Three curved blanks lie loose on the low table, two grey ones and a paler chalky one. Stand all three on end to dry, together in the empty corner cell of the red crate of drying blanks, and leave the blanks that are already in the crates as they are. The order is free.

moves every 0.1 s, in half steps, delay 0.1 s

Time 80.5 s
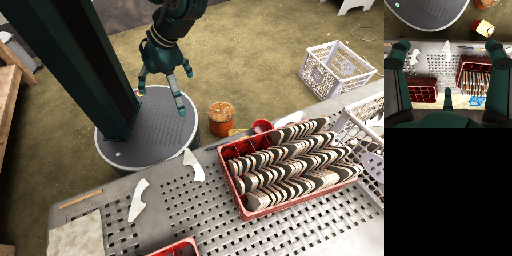C554 R477599356500600500599500488148t500416653i573542653m427542653e449523398

hold
R493500494500496500500t500506500i495497500m505497500
R484500483499490498500t500512500i490494500m510494500
R470502467499480498500t500511500i490494500m510494500
R456502450497470495500t500509500i491495500m509495500
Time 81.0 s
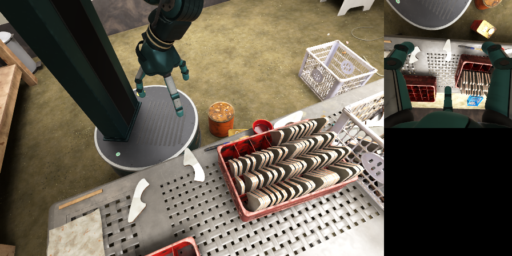C554 R475599353501600500600499493134t500425653i565538653m435538653e449523398

R443502436497462495500t500506500i491495500m509495500
R433504427495454495500t500505500i491495500m509495500
R427504421495450495500t500505500i491495500m509495500
R425502419495450495500t500507500i491495500m509495500
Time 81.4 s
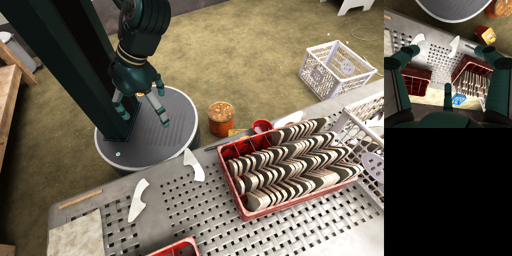C554 R460600337507600500596494528110t500434653i553531653m447531653e445523399

R427500419493450496500t500508500i491495500m509495500
R429500422493452496500t500508500i490494500m510494500
R431502427493454496500t500508500i490494500m510494500
R435502428493456496500t500508500i490494500m510494500
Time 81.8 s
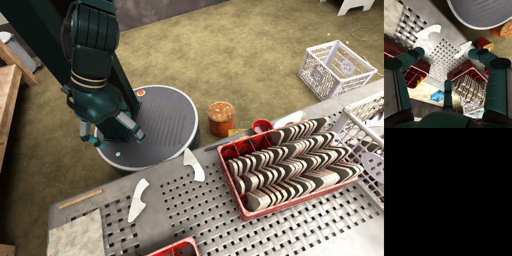C554 R447601322511599500582491557090t500442653i544525653m456525653e444523395

R445500437492462498500t500508500i491495500m509495500
R455500448494470498500t500508500i495497500m505497500
R467500464494478498500t500511500i496498500m503498500
R475500476496486499500t500501499i497498499m503498499
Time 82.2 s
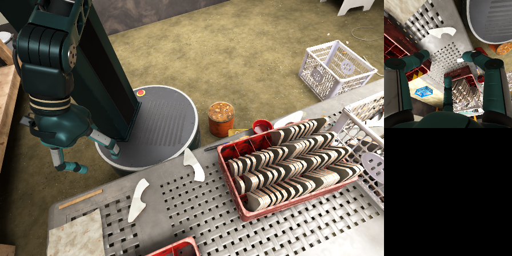C554 R436601309514599499564492576069t500452653i535520653m465520653e442522386

R487500488498492501500t500510498i486492496m514492496
Rt500503500i500500499m501500500
Rt500505501i503502501
Rt500501501
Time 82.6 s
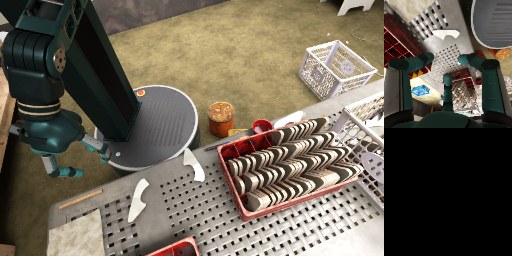C554 R434601307513599498560493580054t500460652i528516651m472516652e441521384

Ri503502501
hold
hold
R500506500
R500514500e500516500
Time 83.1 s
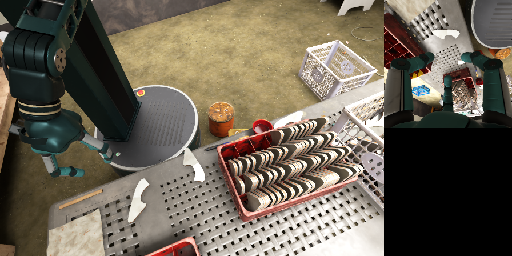C554 R434601307513599498560493580060t500461653i533519653m467519653e441521384

R500524500e499528502
R500534500e499538502
R500540500e500540500
R500548500e499542498
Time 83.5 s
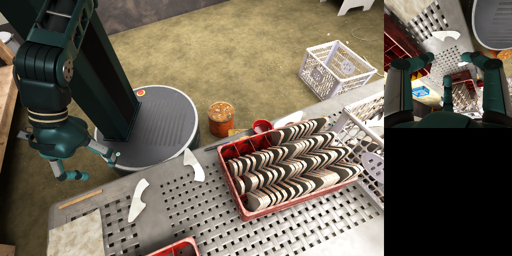C554 R434608307513599498560493580061t500461653i533519653m467519653e441526384

R500550500e499540498
R500548500e499540498
R500544500e500540500
R500538500e499542502
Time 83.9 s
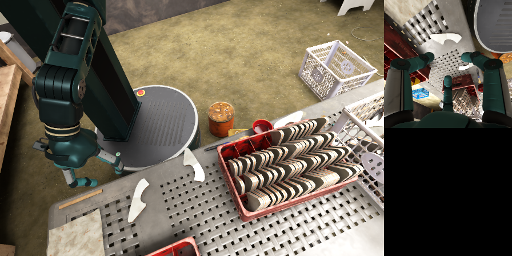C554 R434618307513599498560493580061t500461653i533519653m467519653e441535383

R500538500e499542502
R499542502e499542502
R500544500e500542500
R500540500e500542500
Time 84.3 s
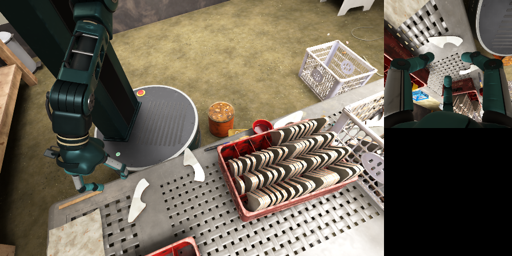C554 R434627307513599498560493580061t500461653i533519653m467519653e441544383

R500540500e500542500
R500540500e499542502
R500542500e499542502
R500542500e500542500
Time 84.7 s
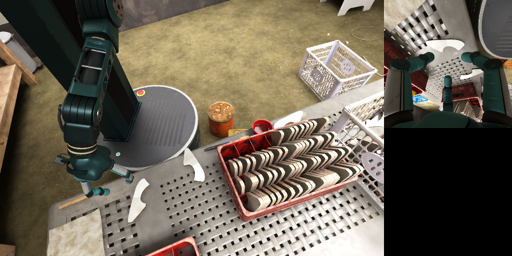C554 R434637306513599498560493580061t500461653i533519653m467519653e441556383

R500542500e500542500
R500540500e499542502
R500542500e500542500
R500544500e500542500
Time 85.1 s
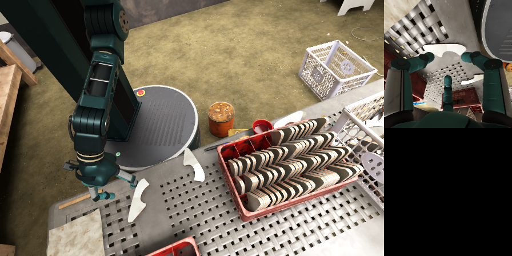C554 R434645306513599498560493580061t500461653i533519653m467519653e441562383

R500540500e500542500
R500540500e499542502
R499542502e499542502
R500540500e499542502
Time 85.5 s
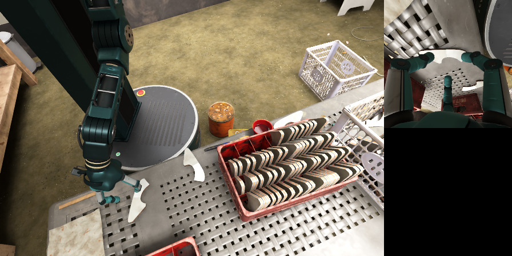C554 R434655307513599498560493580061t500461653i533519653m467519653e441572383

R500532500e501542504
R500522500e501536504
R500512500e499520502
hold
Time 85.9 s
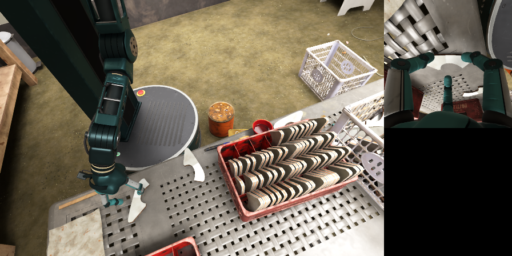C554 R434661307513599498560493580061t500461653i533519653m467519653e441581384

hold
R504512499t500503500i498499500m502499500
R509526498501498502500t500509500i493496500m507496500
R509534498500498506500t500513500i489494500m511494500
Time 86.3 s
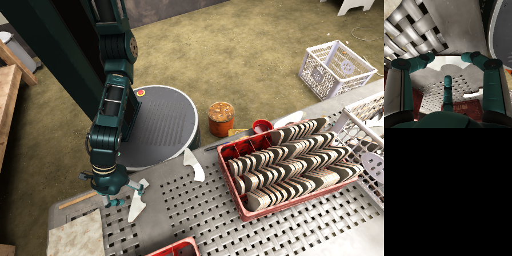C554 R434664306513599499560493580055t500464653i531518653m469518653e441581383

R509536498500498506500t500512500i489494500m511494500
R506528500500498506500t500503499i496498499m504498499
R504520499500500506500t500507498i492495497m508495497
R502514499500500506500t500501500i499499500m501499500
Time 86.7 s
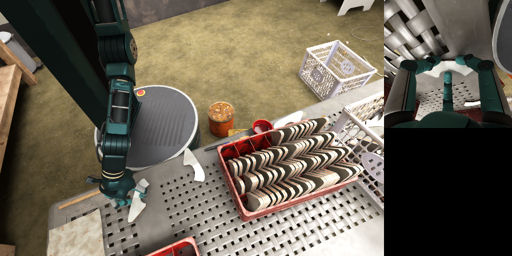C554 R436670306508600499559496581034t500475652i522513652m479512652e442580379

R502508499500500506500t500505499i495497499m505497499
R501508502501500504500t500505498i494497498m507496498
R501508502501502502500
R502506507501508502500
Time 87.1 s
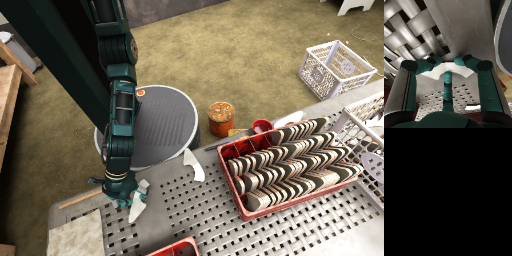C554 R436670306505600499559498581031t500477652i520512652m479512652e443579378

R502506509502516501500
R501506513502526501500
R501506517502534501500
R501506519502538501500
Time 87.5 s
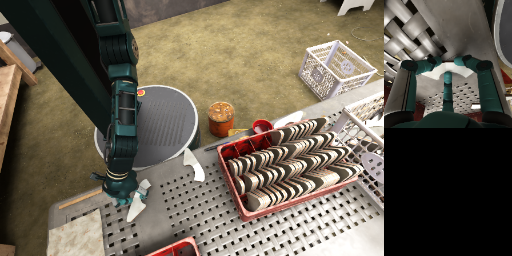C554 R436670307504600498570498571030t500477651i520511651m479512652e443579378

R501506519502538501500
R501506517502540501500
R501506517502540501500
R501506517502540501500
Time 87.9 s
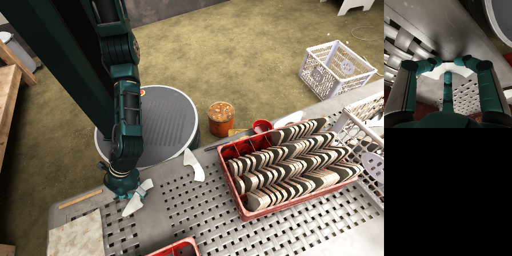C554 R436670310504600497589498545029t500478651i519511651m479512652e445579377

R501506517502538501500
R502506515504538501500
R502504515504540501500
R501504517502540499500
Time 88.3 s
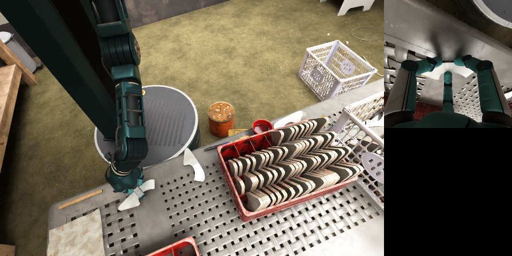C554 R437670312503600496598498522029t500478651i519511651m479512652e446578375

R502504515502540499500
R500504515502540501500
R503504513502538501500
R503504513502538499500
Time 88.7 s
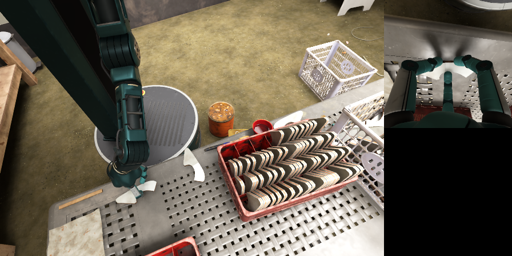C554 R437670314502600495600498493029t500479651i519511651m479512652e447577371

R503504513502540499500
R500504515502540501500t500502500
R501504513502540501500
R501504513502540499500
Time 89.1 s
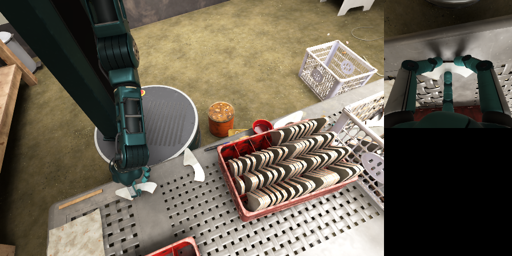C554 R437670316500600495592498461029t500479651i519511651m479512652e447575366

R501504513502540499500
R498504514502540499500t500502499i495497498
R498504514502538499500t500503499i494497498m509495497
R498504514502538499500t500504498i493496497m510494496
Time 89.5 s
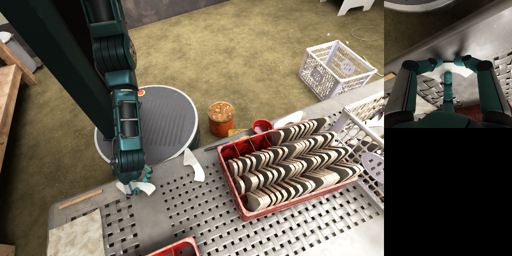C554 R437670318499600495579497439028t500479651i519511651m479512652e447573363

R501504513502540499500t500505498i492495496m511494495
R499504512502540499500
R498504514502540499500m511494496
R498502516502540499500i493496497
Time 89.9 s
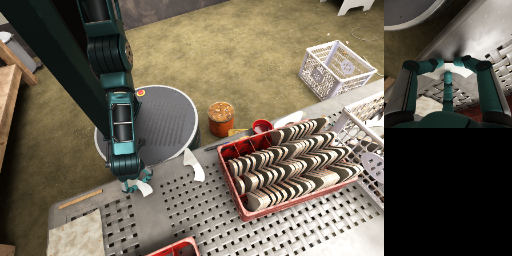C554 R437670319498600495559497419026t500481650i518510651m479512651e446571360

R498502514502540499500
R496502513502540499500
R496504513501538498500
R496502513501536498500
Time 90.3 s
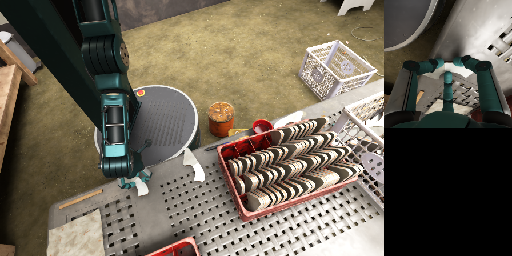C554 R436670321496600496534498406026t500482650i518510651m479512652e444570358

R496502515503534497500
R497502512503526497500
R498502508501518498500
Rm510494496
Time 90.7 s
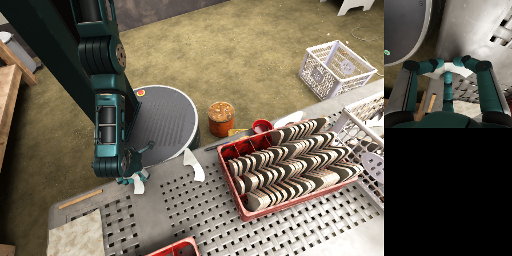C554 R435669323496600497513498401025t500482650i518510651m479512652e441570358

Rt500502499
hold
Ri494496497
hold
R502502501500500500500t500497501i499499499m505497498
R502500501t500489502i507504501m496502500
Rt500483503i513507502m490506501
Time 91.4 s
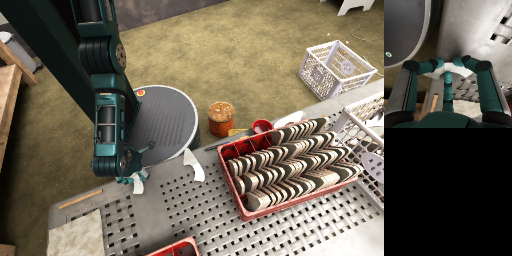C554 R435669323496600497511498401026t500482650i518510651m479512652e441571359

R500498500t500484502i513508502m489507501
R499488498498500499500t500491501
R498478501497504495500t500497500i504502500m497502500
R490476507493518479500
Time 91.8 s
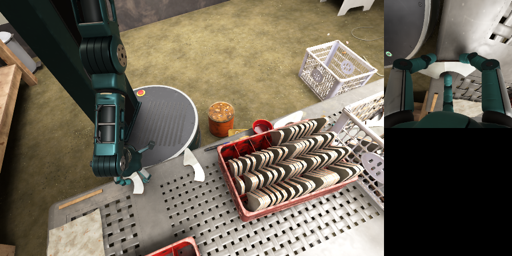C554 R435668323496600497511497401054t500464653i530517653m470518652e441572361

R482478512486532461500
R477486514480540455500
R477492516473542457500
R479496517467542462500
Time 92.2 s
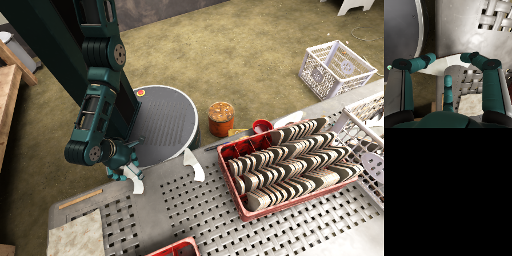C554 R432664325518597486488488401056t500464653i531518653m469518652e435577373

R479496517466544465500
R479498515463544471500
R481504515459544476500
R485518515463538483500
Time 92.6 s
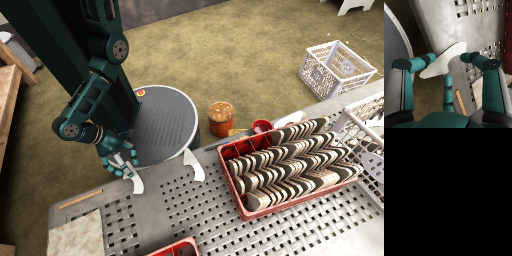C554 R428662327533582454452472416056t500464653i531518653m469518652e433582389

R488530511472530488500
R494530507485518494500
R499524504
hold
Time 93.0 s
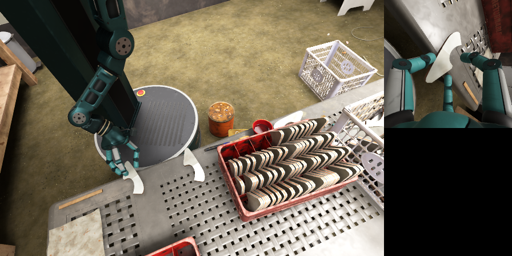C554 R425667329528567431432463437056t500464653i531518653m469518652e434583396

R500504500
hold
hold
Rt500503500i497499500m502499500
R500500500500498500500t500509500i493496500m507496500
